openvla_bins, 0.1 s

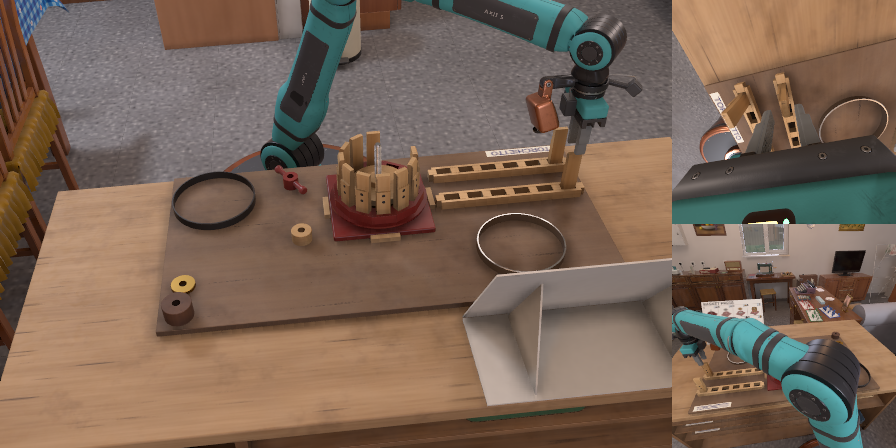R 490 -165 1515, 4 75 66, 9 66 -75, 30. Camera 1049, -4 -75 -66

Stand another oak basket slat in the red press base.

128 134 133 128 128 128 69
